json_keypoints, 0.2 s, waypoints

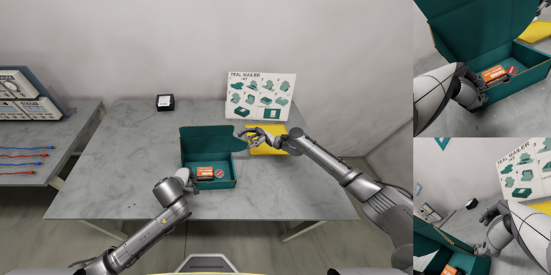R 650 -181 155, -12 92 -38, 99 13 0, 57, tips 13 15 134, 26 89 136, 7 89 135, -11 43 71. L 461 61 69, 3 -26 -96, -100 -4 -2, 0, tips 18 -44 133, 26 -57 134, 7 -57 134, -11 -57 131. Base. Head 0 49. Camera 129 -2 778, 66 0 -76, 0 -100 0
{"right": {"points": [664.1, -290.4, 201.0, 611.4, -185.5, 154.8, 688.2, -175.5, 154.9], "thumb": [12.8, 15.4, 133.8], "index": [25.7, 89.2, 135.7], "middle": [7.1, 89.0, 135.4], "ring": [-10.8, 43.4, 71.3]}, "left": {"points": [458.2, 92.8, 184.6, 451.3, 61.0, 68.7, 471.2, 61.8, 69.0], "thumb": [17.5, -44.0, 133.4], "index": [26.2, -56.8, 134.4], "middle": [7.1, -57.2, 134.0], "ring": [-10.9, -57.0, 130.9]}, "base": [0.0, 0.0, 0.000], "head": [0.000, 0.856]}

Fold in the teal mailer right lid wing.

{"right": {"points": [634.0, -280.4, 197.0, 585.3, -172.8, 151.4, 665.9, -166.6, 151.6], "thumb": [12.2, 12.6, 133.9], "index": [25.7, 89.6, 135.7], "middle": [7.1, 89.4, 135.4], "ring": [-10.8, 43.1, 71.4]}, "left": {"points": [457.9, 92.4, 173.7, 449.9, 61.1, 57.7, 469.9, 62.0, 57.8], "thumb": [21.4, -75.6, 116.8], "index": [21.8, -41.0, 126.8], "middle": [6.2, -49.4, 130.2], "ring": [-10.9, -52.5, 129.2]}, "base": [-0.1, 0.0, 0.000], "head": [0.002, 0.856]}
